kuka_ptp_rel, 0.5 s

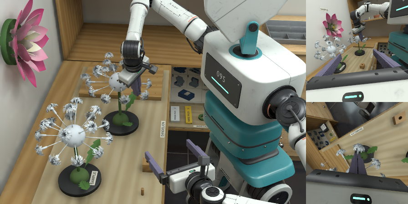R joints -47 120 44 130 -78 93 -59, 295 -343 989, -19 -30 -94, 85 43 -31, 1. L joints 50 72 -66 119 156 -45 90, 360 79 1064, -1 -98 -17, -100 1 0, 128. Torso joints 391. Base. Camera 781 881 1924, -33 -73 -60, -91 41 1

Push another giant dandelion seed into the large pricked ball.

R: PTP_REL {A1 0.34, A2 -1.31, A3 -0.91, A4 -1.56, A5 -1.15, A6 0.56, A7 -2.54}
R: GRIP(0.0)
L: PTP_REL {A1 0.05, A2 -0.08, A3 -0.03, A4 -0.06, A5 -0.06, A6 0.01, A7 0.08}
